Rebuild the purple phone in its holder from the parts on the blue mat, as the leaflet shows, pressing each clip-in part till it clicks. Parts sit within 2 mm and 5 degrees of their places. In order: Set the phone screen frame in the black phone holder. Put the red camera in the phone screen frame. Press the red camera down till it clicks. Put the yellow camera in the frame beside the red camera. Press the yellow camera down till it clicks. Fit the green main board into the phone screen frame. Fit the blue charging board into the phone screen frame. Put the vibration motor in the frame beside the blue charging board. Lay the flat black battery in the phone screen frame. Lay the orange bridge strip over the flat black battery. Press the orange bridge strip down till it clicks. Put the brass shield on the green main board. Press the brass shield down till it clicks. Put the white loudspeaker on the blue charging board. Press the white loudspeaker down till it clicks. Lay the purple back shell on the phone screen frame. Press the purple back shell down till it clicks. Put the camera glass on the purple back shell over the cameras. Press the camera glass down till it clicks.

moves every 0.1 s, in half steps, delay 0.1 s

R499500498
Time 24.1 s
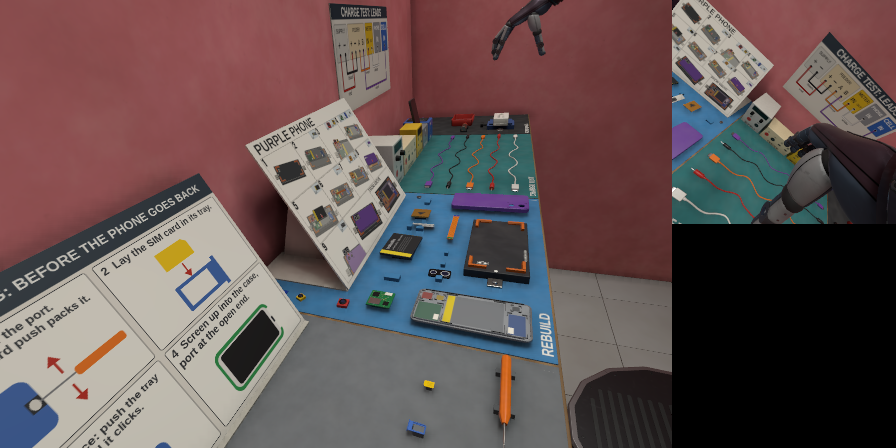C527 R608521493500600500409500543081t513490603i518589604m503590605r489590602l476588586e694460477

B501503502
B503510506
B506520512
B509531519
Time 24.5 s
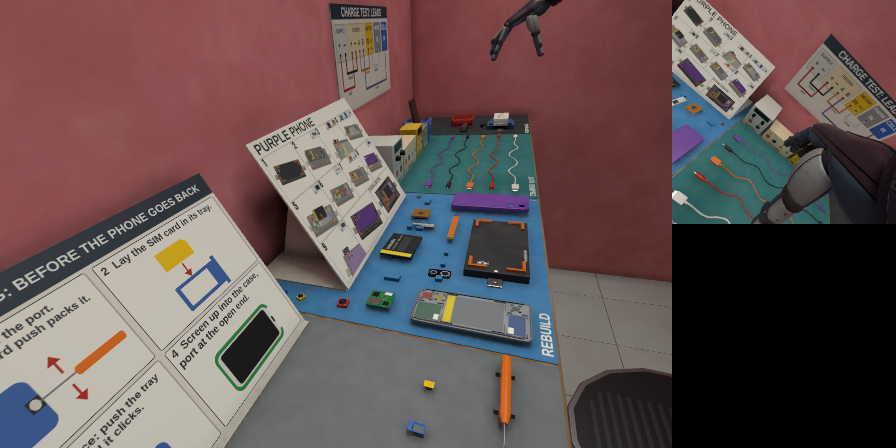C527 R604521489499600500409500541081t513490603i518589604m503590605r489590602l476588586e690460474

B512541525
B514548529
B516554532
B517559535
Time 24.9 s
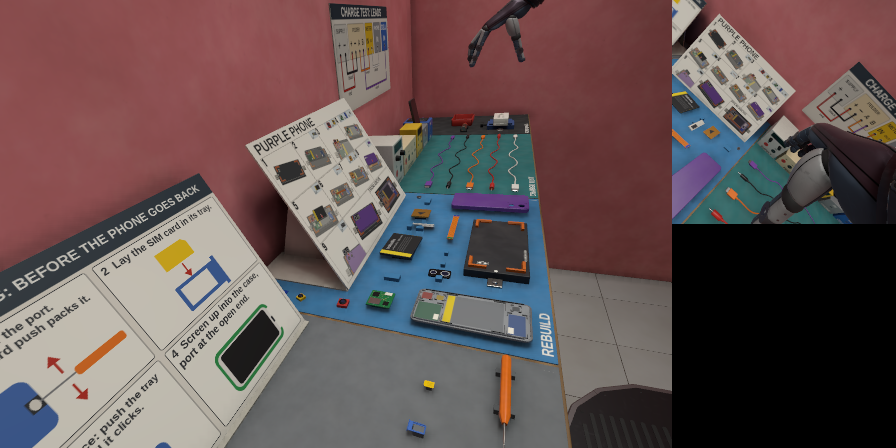C527 R584521468500600500406500534081t513490603i518589604m503590605r489590602l476588586e674459462

B518562538
B518564539
B518565539
R502498499 B517563538
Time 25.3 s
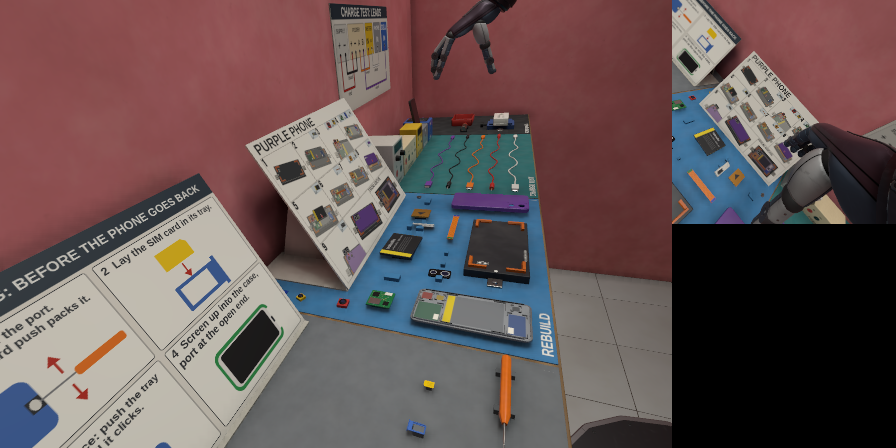C527 R552521430500600500402500522081t513490603i518589604m503590605r489590602l476588586e640460433

B516559536
B515553533
B514547529
B512540524
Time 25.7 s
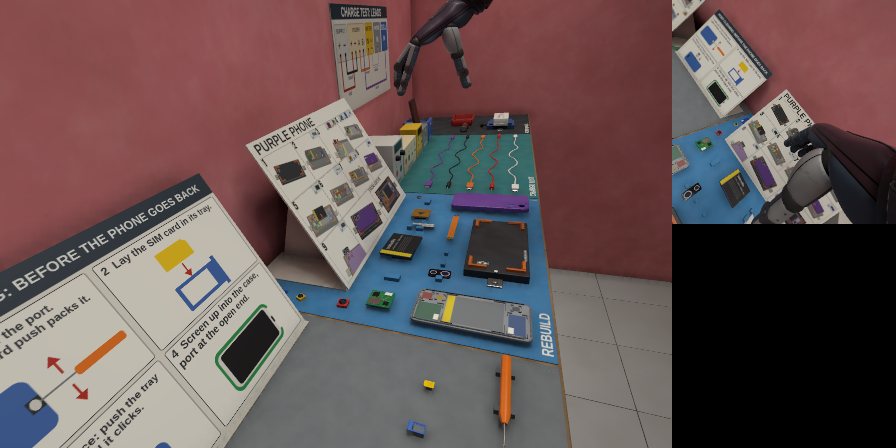C527 R534521401500600500401500513081t513490603i518589604m503590605r489590602l476588586e623460415

B509531518
B506521513
B503510507
B503505503
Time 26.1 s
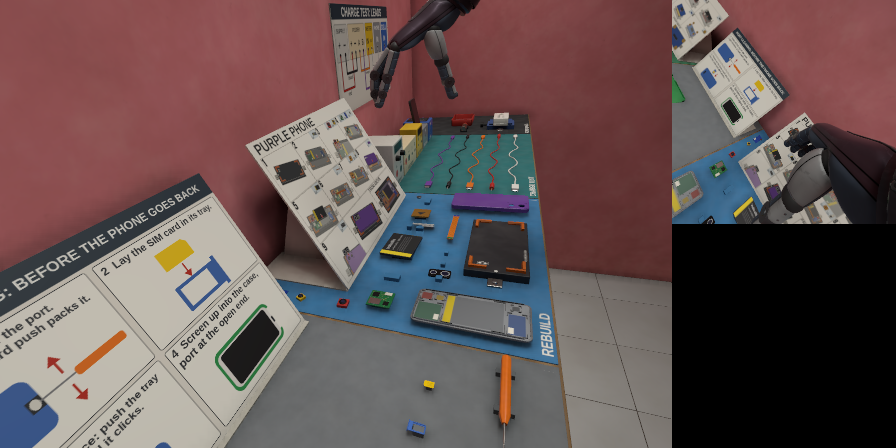C527 R525521383500600500400500508081t513490603i518589604m503590605r489590602l476588586e612460400

B507508505
B513516511
B520525518
B526533524
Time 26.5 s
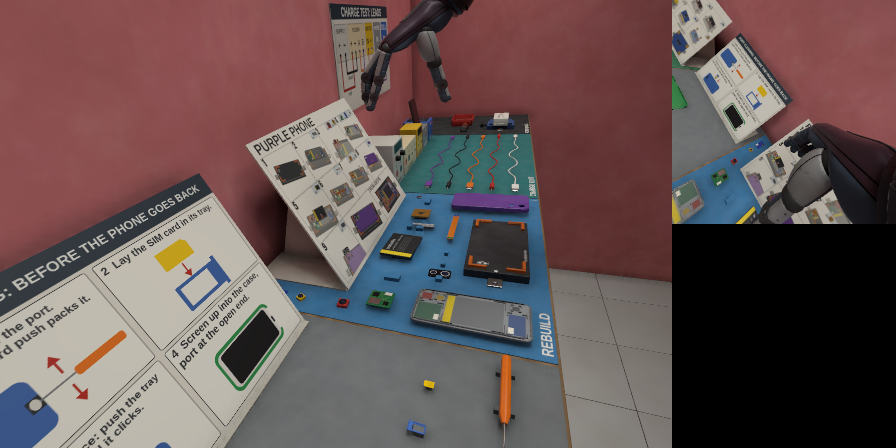C527 R520521378499600499400500505081t513490603i518589604m503590605r489590602l476588586e607460396

B531540528
B534546532
B537550535
B539552537
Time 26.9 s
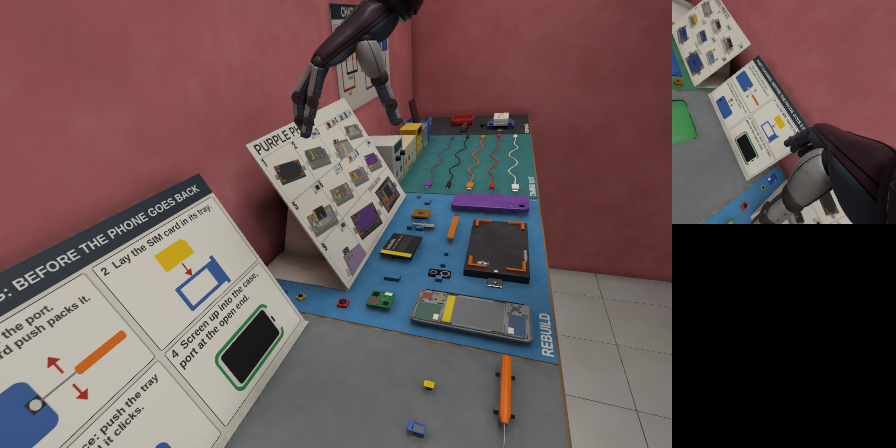C527 R498521349500600500400500496081t513490603i518589604m503590605r489590602l476588586e585460377

B541554537
B540554537
B540553537
B537550536
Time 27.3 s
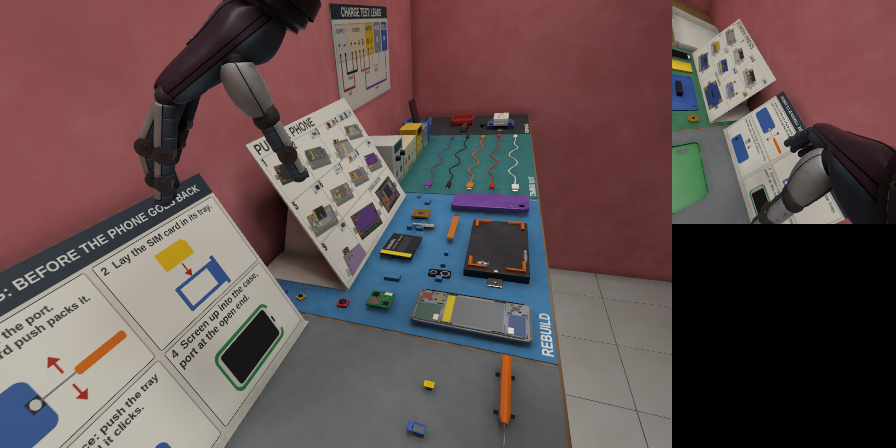C527 R475521310500600500401500485081t513490603i518589604m503590605r489590602l476588586e559460349

B534545532
B530540528
B526534524
B521526519
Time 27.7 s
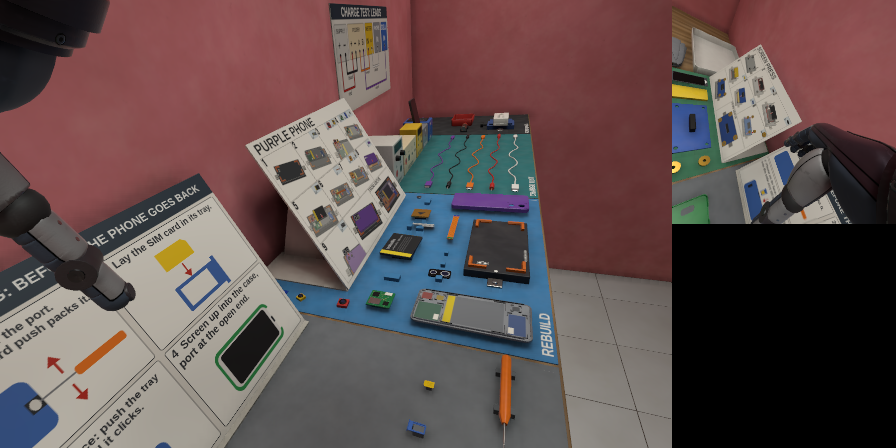C527 R458521274500600500403500475081t513490603i518589604m503590605r489590602l476588586e535460317

B515518513
B508510507
hold
hold
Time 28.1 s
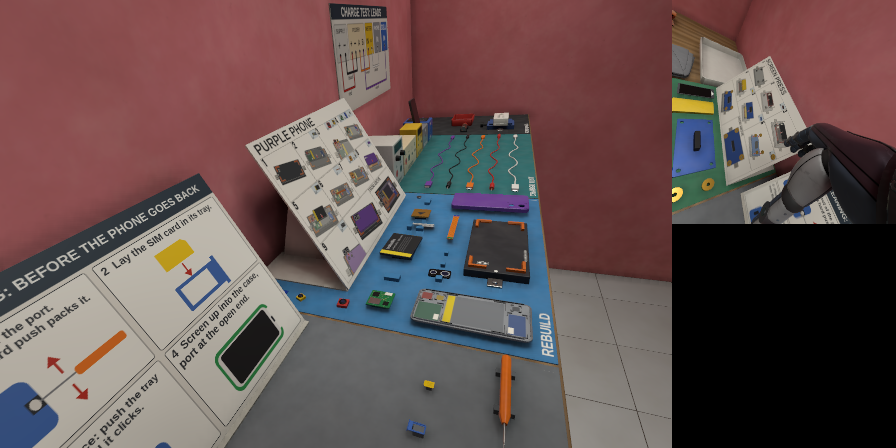C527 R454521264500600500404500473081t513490603i518589604m503590605r489590602l476588586e530460309

hold
hold
hold
hold
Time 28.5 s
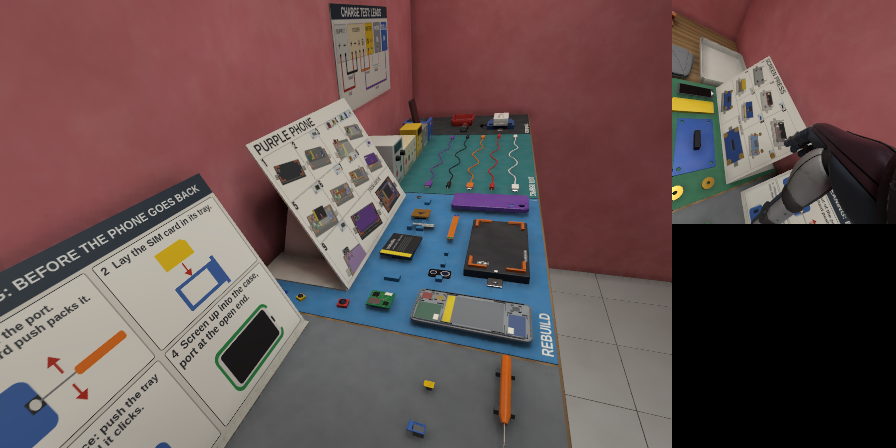C527 R455521265500600500404500473081t513490603i518589604m503590605r489590602l476588586e530460309

hold
hold
hold
Rr500495501l500499500
Ri501500500m501500500r500472498l501485506
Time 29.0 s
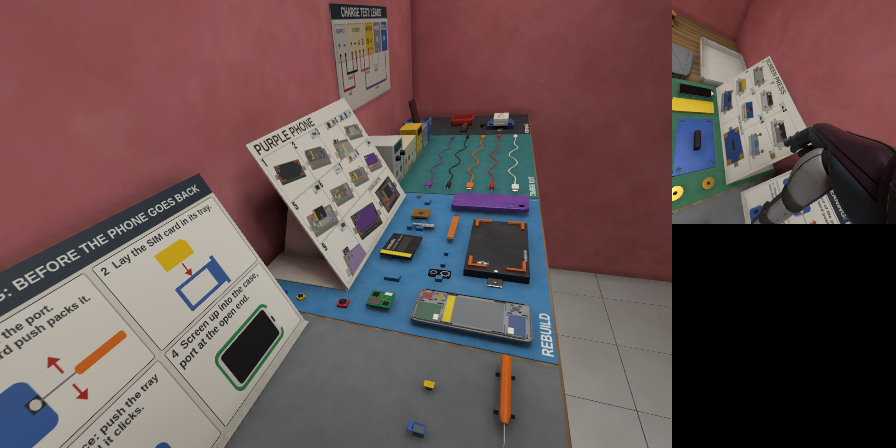C527 R455521265500600500404500473081t513490603i518589604m503590605r489590602l476588586e530460309

Ri502500500m502500500r501448478l504459500
Rr502453460l506447479
Rr501474458l504462462
Rr501493476l501485465
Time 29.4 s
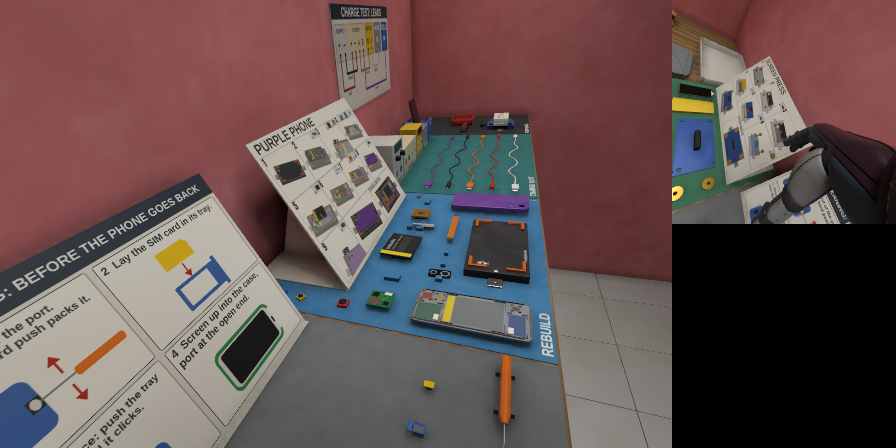C527 R455521265500600500404500473081t513490603i519589604m505590605r491540583l480547586e530460309

Rr500499493l500500483
Rr500500498l500501494
R506502502500508500500r500500496l501500497e504500501
R512506510500524500500r500501497l501500498e508498502
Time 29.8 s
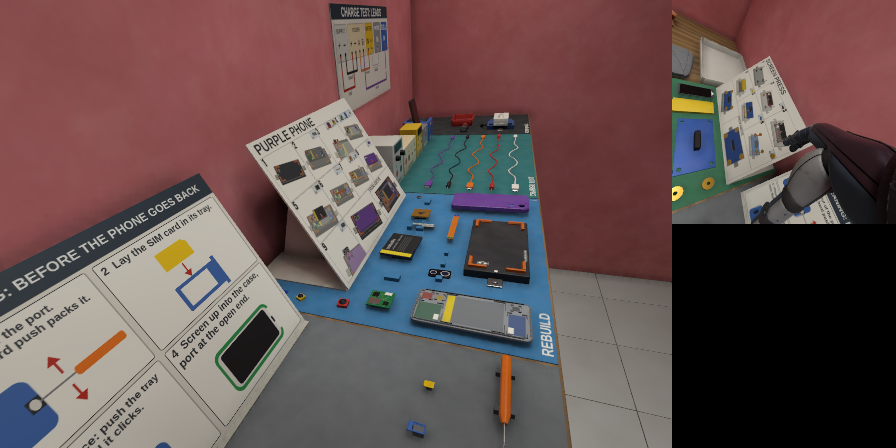C527 R455521265500600500404500473081t513489603i520589604m505590605r491534559l482533552e530460309

R523514521500544500500r500500498e515498506
R537526537500560500500e518506518
R549532549502568501500e519518530
R555536557502572501500e520514524
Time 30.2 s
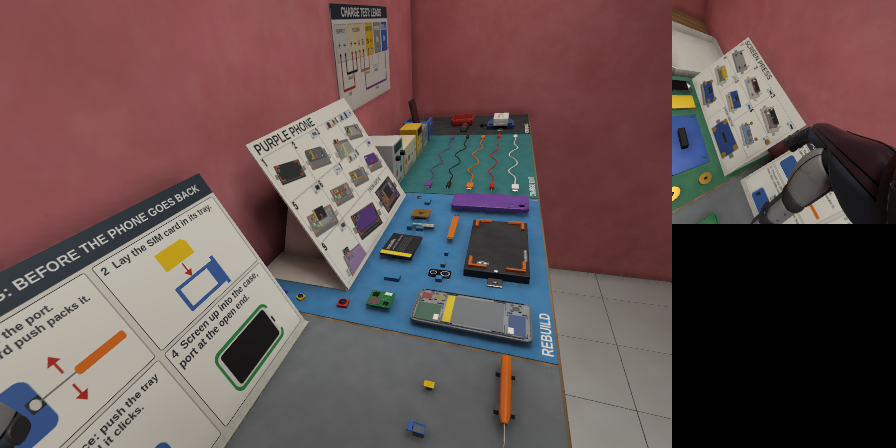C527 R459524269500600500400500499081t513489603i520589604m505590605r491534556l482533550e533460311

R558540560502572501500e520504512
R559542562502572501500e516502509
R561542563502572501500
R563544565500572500500
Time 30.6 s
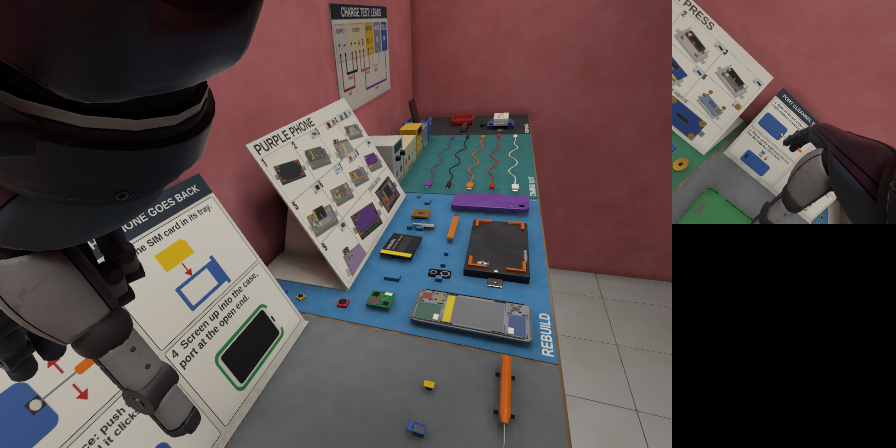C527 R472533283499600500415499552081t513489603i520589604m505590605r491534556l482533550e537462315

R563546565500574500500
R564546568501574498500e500482484
R564546568502574499500e496480478
R565546566502572499500e494494492
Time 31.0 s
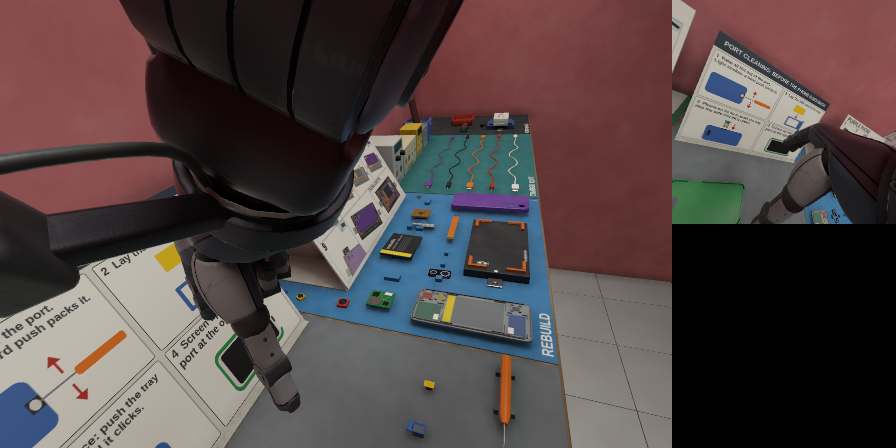C527 R484542297499600500450499587081t513489603i520589604m505590605r491534556l482533550e538460313

R565548566501572498500e490502497
R566548568501574498500e488498492
R564548568501572498500e488504499
R561544563502570499500
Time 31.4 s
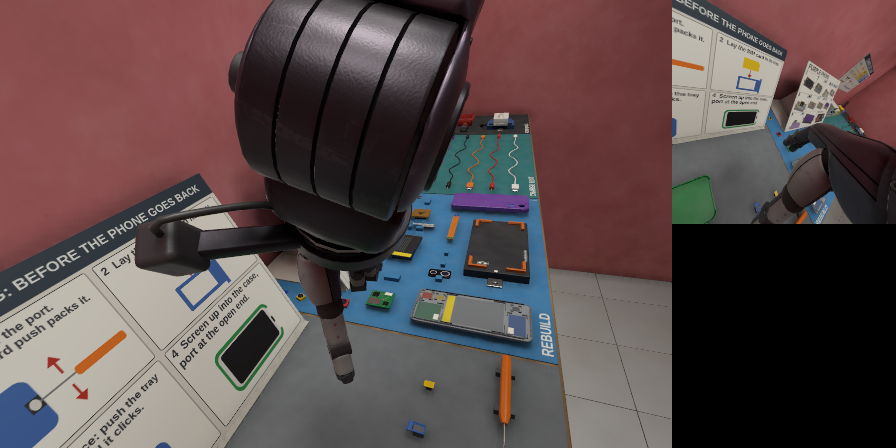C527 R497552311499600501499499600081t513489603i520589604m505590605r491534556l482533550e537460313

R559544562502562499500
R561546565501548498500
R564550568500532500500
R566552568e527526530
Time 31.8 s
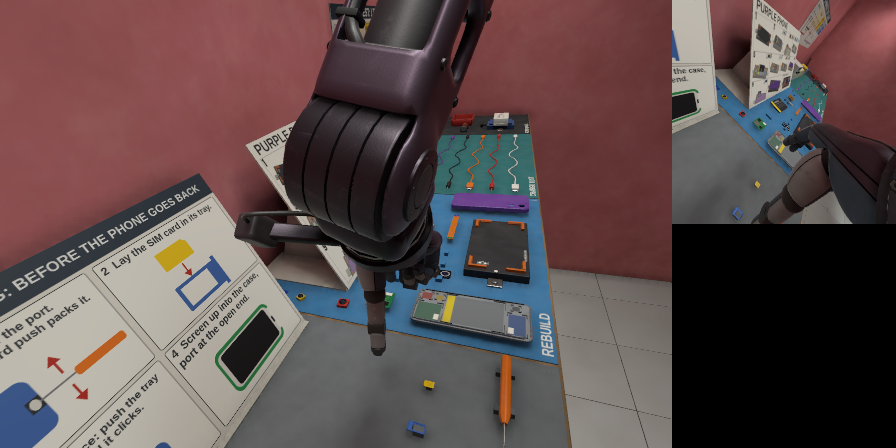C527 R507560323500600501534499594081t513489603i520589604m505590605r491534556l482533550e537464317

R568554569
R567554571
R567556571
R567558573
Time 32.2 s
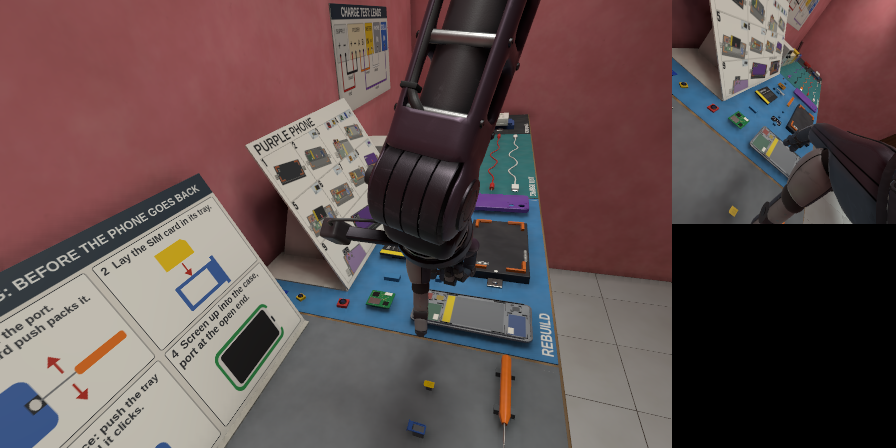C527 R521571337500600501541499591081t513489603i520589604m505590605r491534556l482533550e542469322

R564560568e516542532
R561560565e531554538
R551558554e535556537
R537550537e523550529
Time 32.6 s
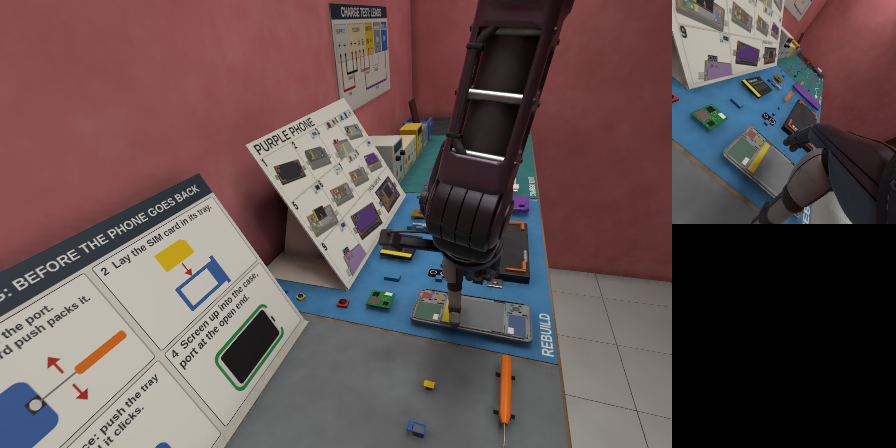C527 R535585353500600501540499592081t513489603i520589604m505590605r491534556l482533550e548479330

R521536521e511538520
R506516508e504520509
hold
hold
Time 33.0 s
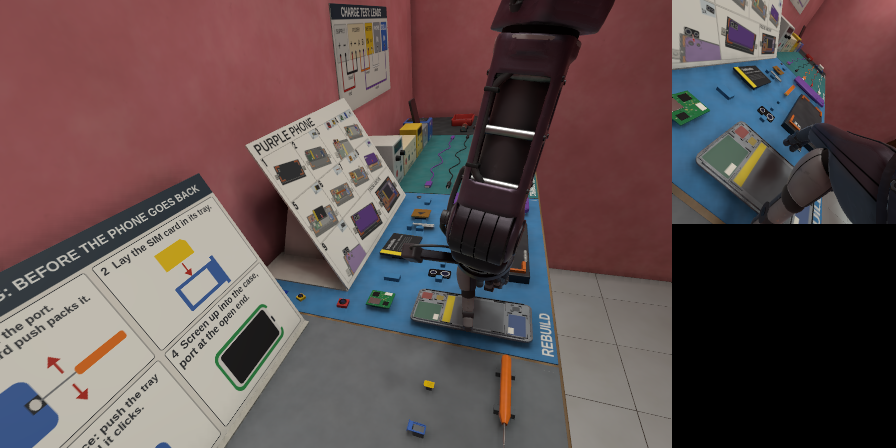C527 R539591358500600501540499592081t513489603i520589604m505590605r491534556l482533550e550484333

hold
hold
hold
R499498496
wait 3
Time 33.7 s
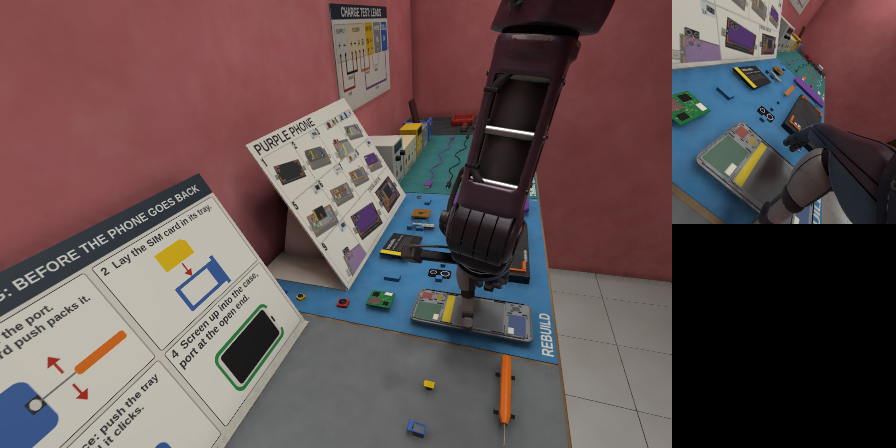C527 R539591357500600501540499592081t513489603i520589604m505590605r491534556l482533550e550484333

R499512502
R499524504499502498500
R499526502
R498518499
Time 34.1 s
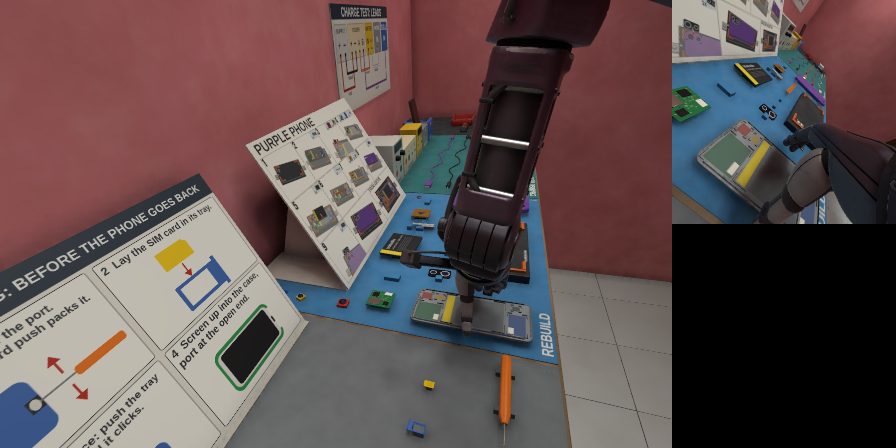C527 R539595358501600501541499591081t513489603i520589604m505590605r491534556l482533550e548487334

hold
R499502498
hold
hold
hold
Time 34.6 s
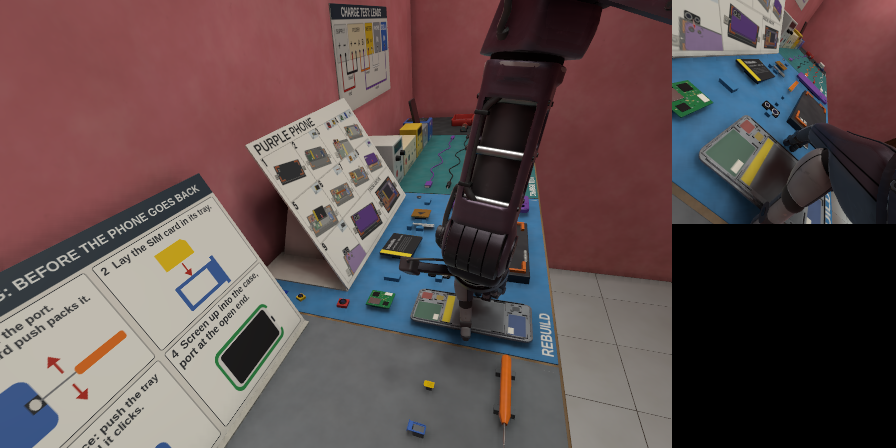C527 R539596358501600501541499591081t513489603i520589604m505590605r491534556l482533550e548488334

Rt500505501i500492501m500495500
hold
Rm500495500
Rt500506500i500501500m500495500
Rt500502500i500501500m500495500
Rm500495500
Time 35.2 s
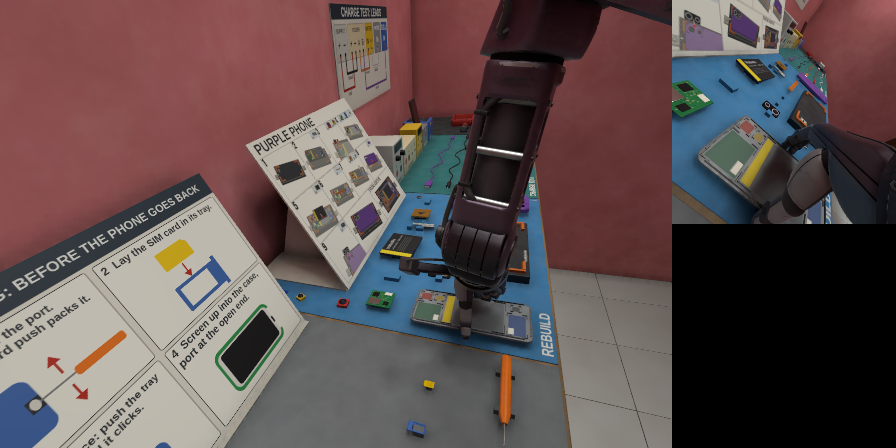C527 R539596358501600501541499591076t513495604i520584605m505583605r491534556l482533550e548488334

Rt500505501i500496500m500498500
Rt500512502i500494501m500497500r500500498l500500499
Rt500517502i500493501m500495500l500500498
Rt500515502r500500497
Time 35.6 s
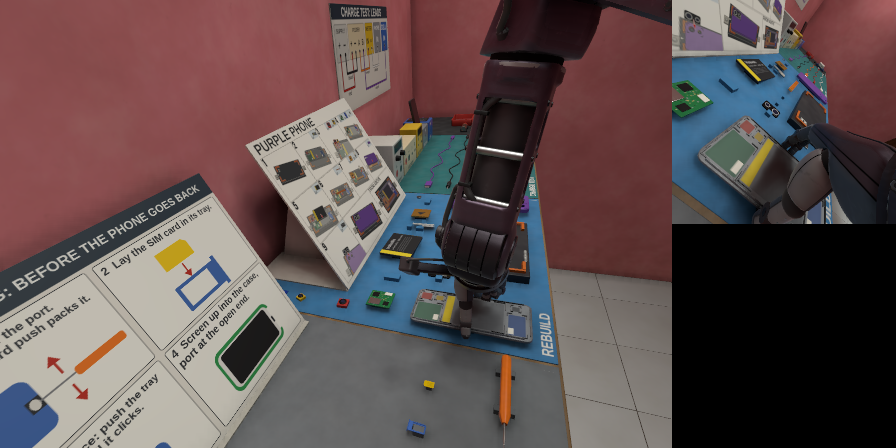C527 R539596358501600501541499591074t513496604i520582605m505583605r491534555l482533549e548488334

R501494498i500492501m500493500l501500498
R501488498r500500498l501500498
R501480498r500500498
R499472498
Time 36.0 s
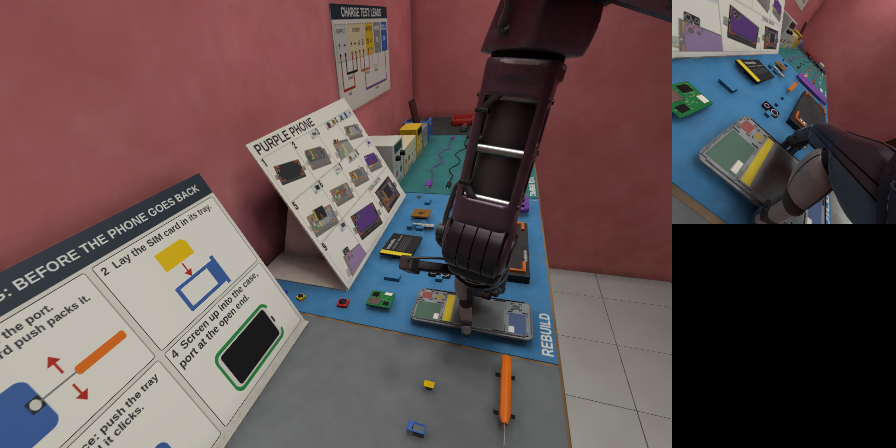C527 R539595358501600501541499591074t513496604i520582605m505582605r492534552l483533547e548487334

R499476496i499493501r500500498l500500498
R501486498
hold
Rr500501498l500501498
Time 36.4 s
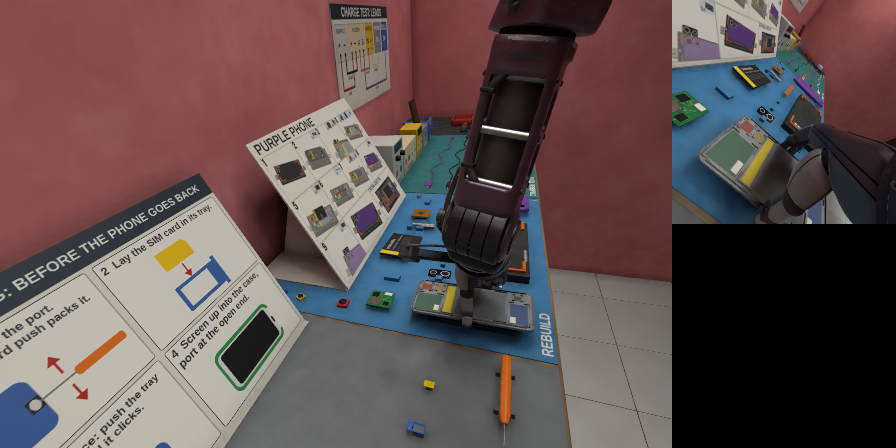C527 R539591358501600501541499591074t513496604i520582605m505582605r492533550l482533545e549484333

hold
R501496498502496501500
R506492508500482500500r500501498l500501499e523496500
R516490523500464500500e549494501
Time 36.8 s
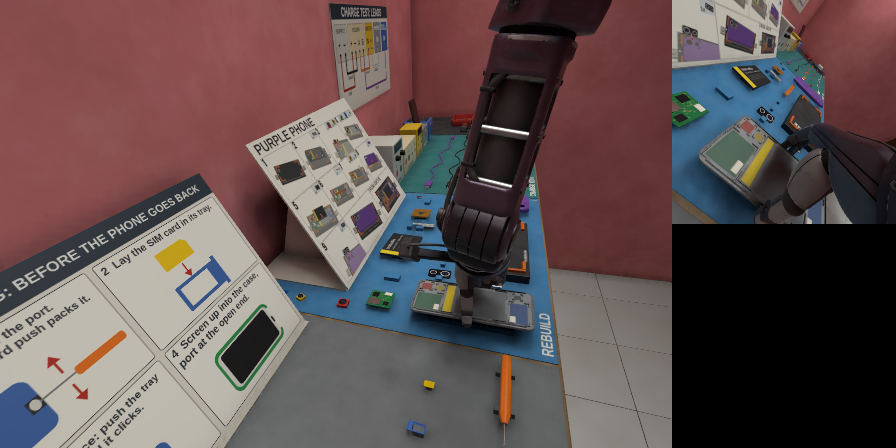C527 R539591358501600501539499592074t513496604i520582605m505582605r492534549l482534543e551483333

R529488545499446502500e577496501
R539490561501434502500e600502499
R546492571502428501500e609510495
R548496574502428501500e606522492
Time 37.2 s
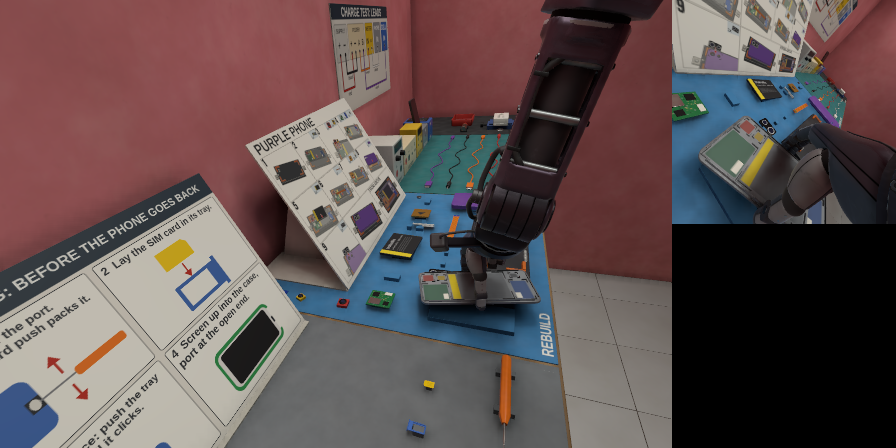C527 R544589367500600501508499600074t513496604i520582605m505582605r492535547l482535543e563483333

R548496574500428500500e605536488
R547498576500428500500
R549498576501426498500
R548502572502428499500
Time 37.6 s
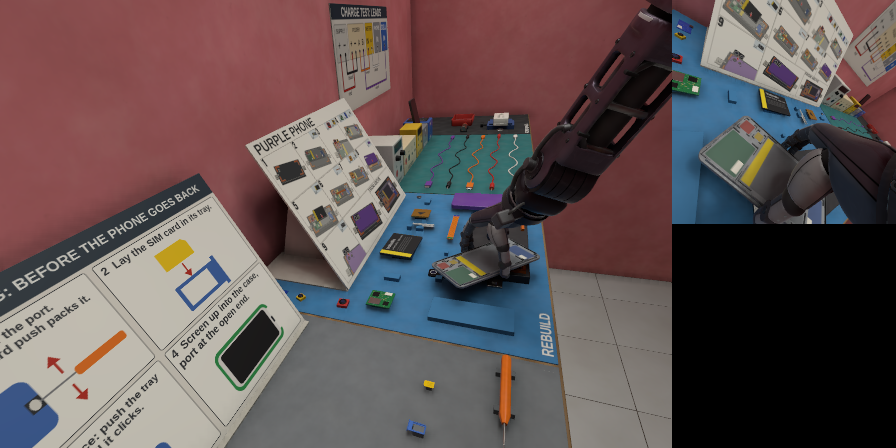C527 R554589382499600501458499591074t513496604i520582605m505582605r492535547l482535543e586490330

R546504567502432499500
R541506561500436500500
R532508548500444500500
R522510533500454500500
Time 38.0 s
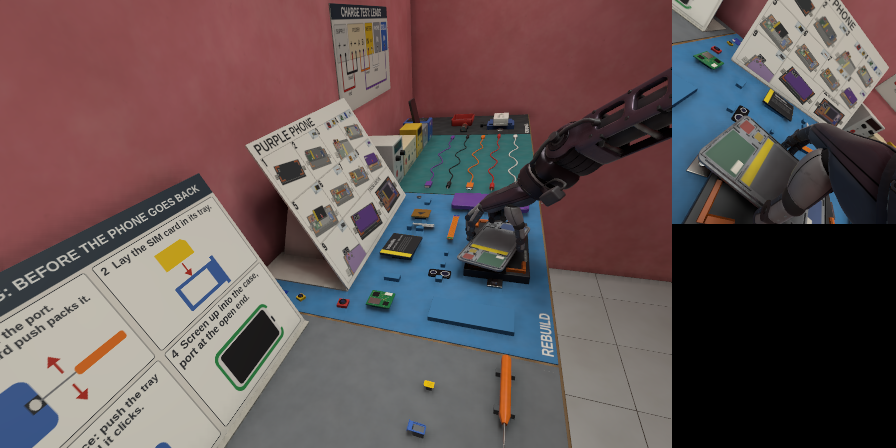C527 R563590397499600501420499561074t513496604i520582605m505582605r492535547l482535543e598513329

R512506516500470500500
R505500505
hold
hold
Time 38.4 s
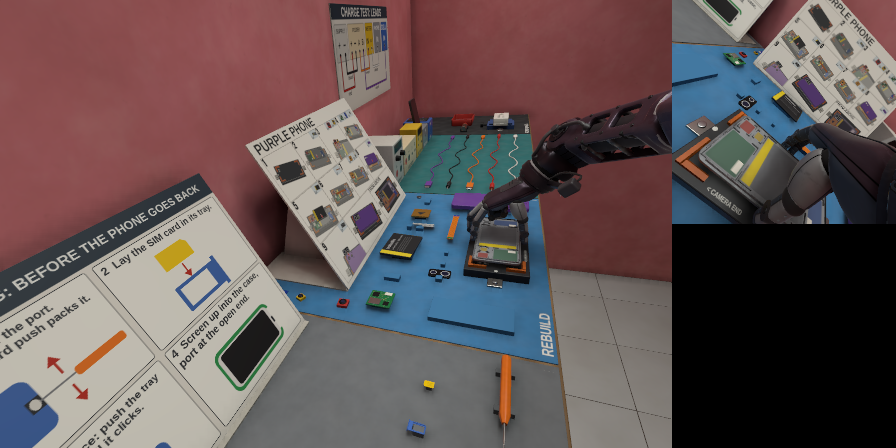C527 R567592402499600500409499541074t513496604i520582605m505582605r492535547l482535543e589526332

hold
hold
hold
R497496495
hold
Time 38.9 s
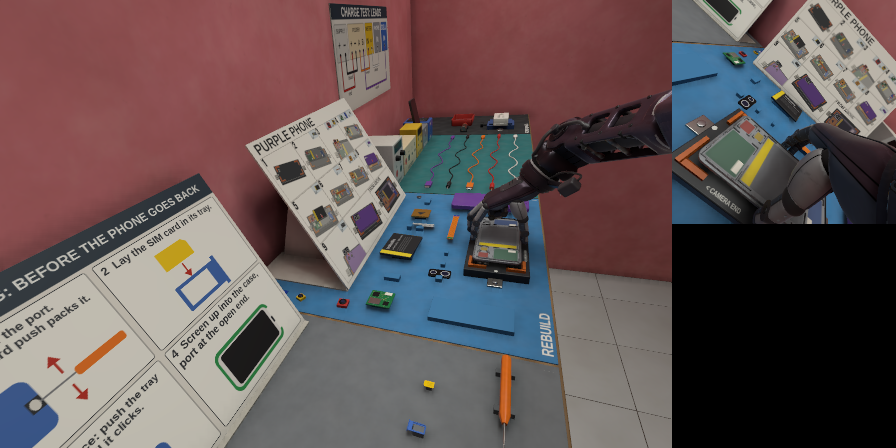C527 R567592402499600500409499541074t513496604i520582605m505582605r492535547l482535543e589525332

hold
hold
R498502493500498500500t501512501r500501499
R498506491t501510501i500494501m500495501
R498506493t501509501i500495501m500496501r500501500
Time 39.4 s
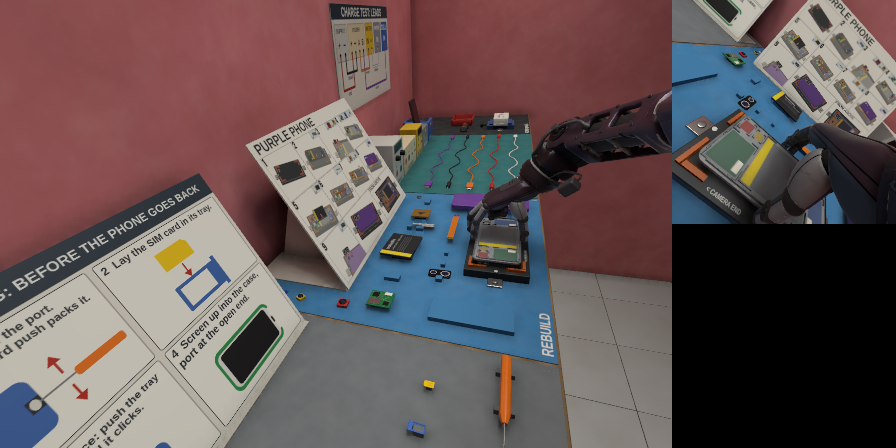C527 R566592401499600500409499540074t513496604i520582605m505582605r492535547l482535543e590526332

R497506495t500508501l500500501
Ri499496501r500500501
Rt500507501m500497500r500500502
R499502498501500498500r500499502l501499501
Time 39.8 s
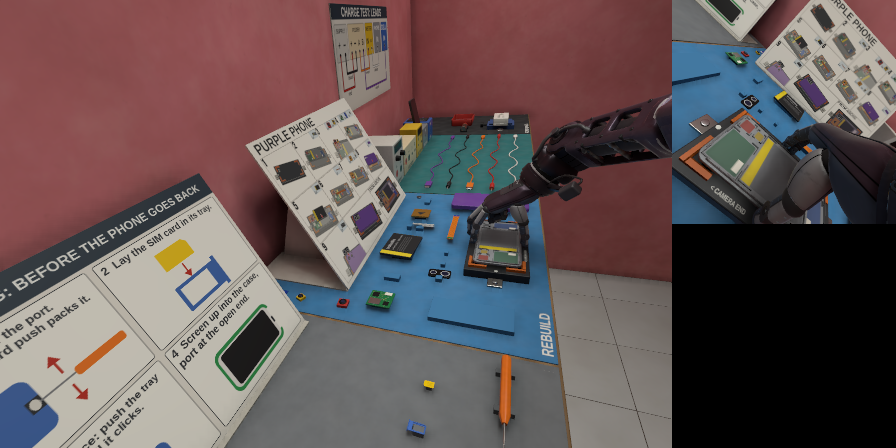C527 R566593401498600500409498540074t513495604i520582605m505582605r492536548l482535543e589526332

Rl501499501
R499500496t500507501l501499501
Rr500500501l500500501
Rt500506501i500497500l500500501
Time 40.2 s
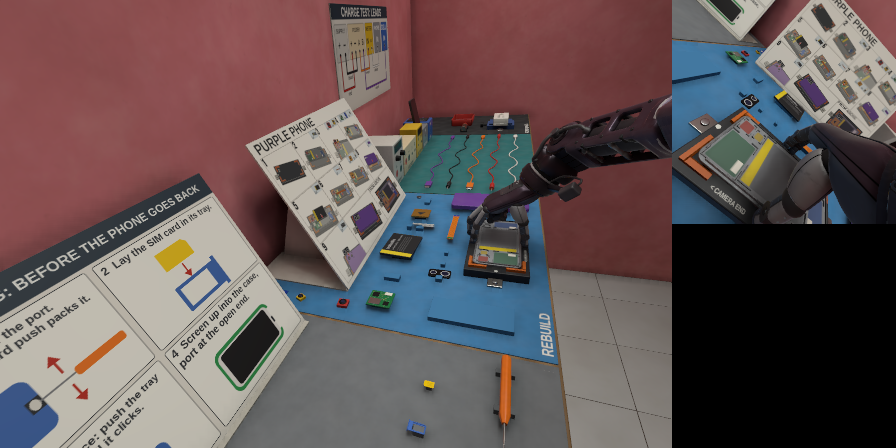C527 R566593401499600501409499540074t513495604i519582605m505582605r492535549l482534544e590526332

hold
Rt500503500i500498500m500499500
Rt500501500i500500501m500499500r500500499l500500499
Rt500498500i500502500m500502500
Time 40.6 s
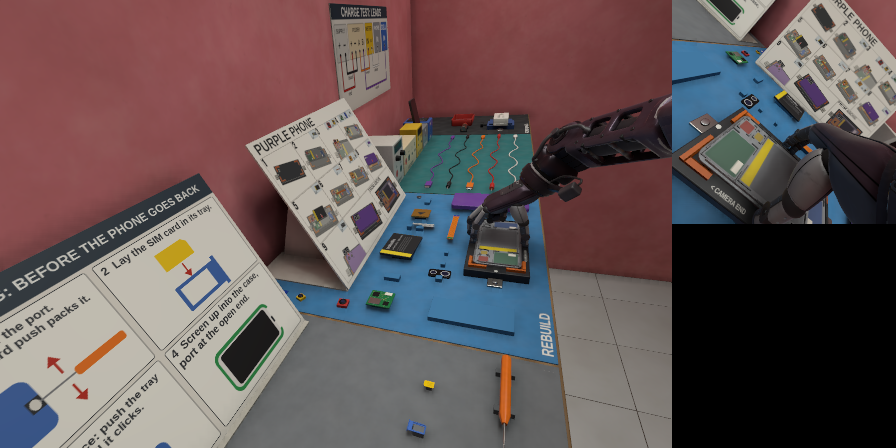C527 R566593401499600501409499540075t513495604i519582605m505583605r492535550l482534545e590526332

Rt500496500i500504500m500505500
Rt500495499i500505499m500506500r500500501l500500501
Rm500506500r500499504l500499503
Rt500499500i500501500m500505501
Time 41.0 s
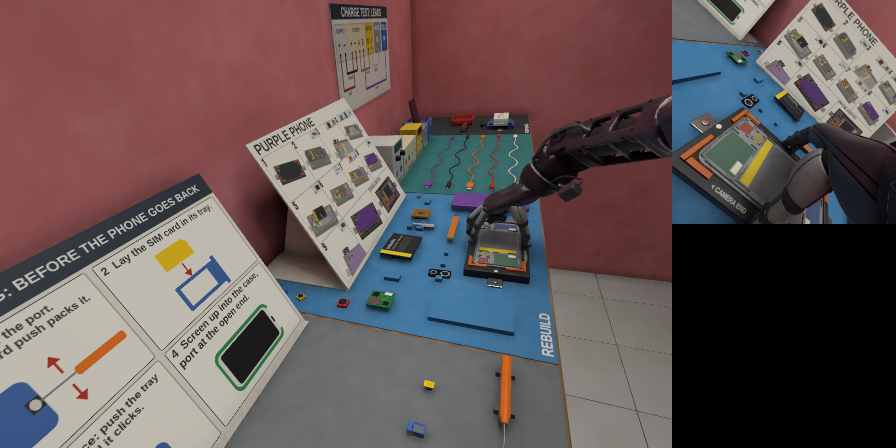C527 R566593401499600501409499540081t513490603i520587605m505587605r492535550l482534545e590526332

Rr500499504
Rl500500501
Rt500501500m500499500l501500501
Rr500500501l501500503
Rt500506502i500498501m500495500r499500500l500500501
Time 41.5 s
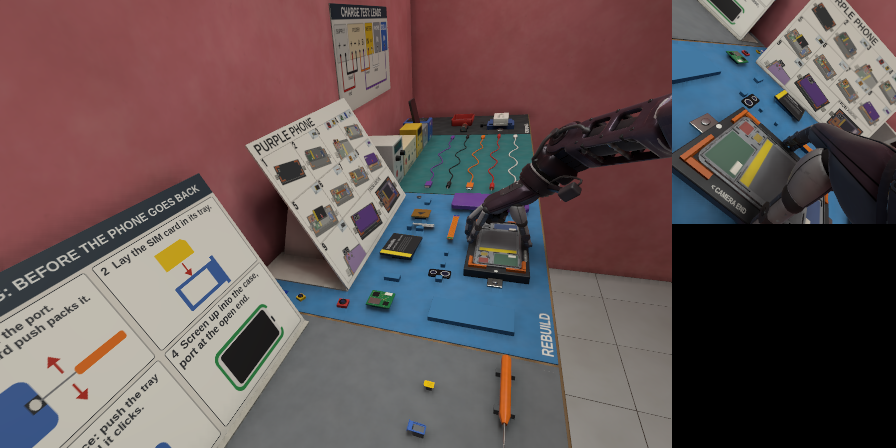C527 R566593401499600501409499540081t513490603i520588605m505590606r492534554l482533548e590526332

R499490498t500504501m500496500r500500498l500501499
R499476498
R499472496m500499500
R497482495t500497499i500502499m500502500r500500502l500500501
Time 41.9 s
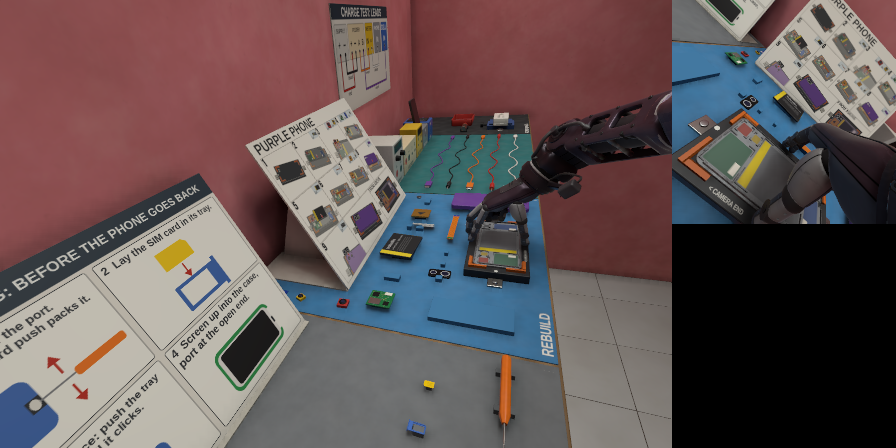C527 R566591401499600500409499540079t513494604i520586605m505587605r492534553l482534548e591523332

Rr500500502
Rm500501500
Rt500498500i501500500r500500501l500500501
R499498496i500499501
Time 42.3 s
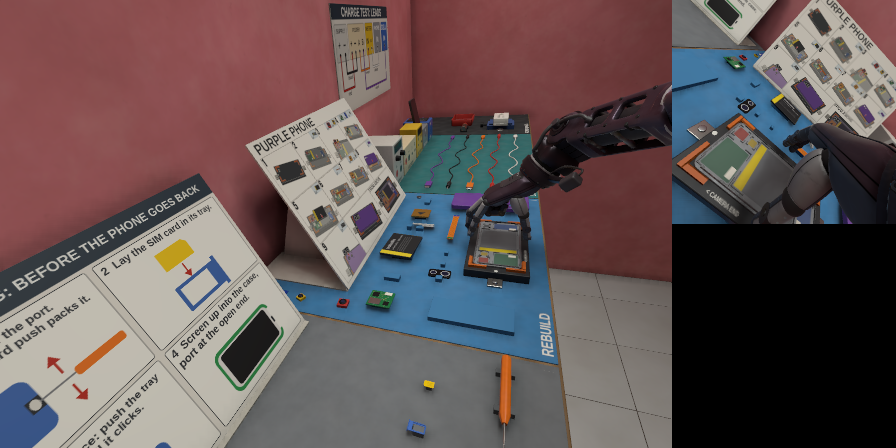C527 R566589401499600500409499540081t513492604i520588604m505588605r492534555l482533549e591523332

Ri499499501m500494500
Ri497500500m499475495
Rt500499500i495501499m499456478
Ri495502499m500458465l500499501
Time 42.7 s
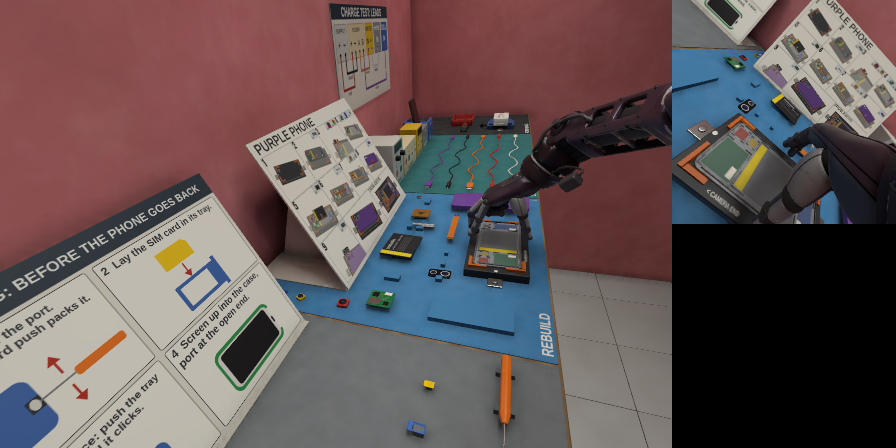C527 R566589401499600500408499540076t513490604i518586605m505572603r492534555l482533549e591523332

Ri496503499m501474464
Rm501491478
hold
Rm500500496
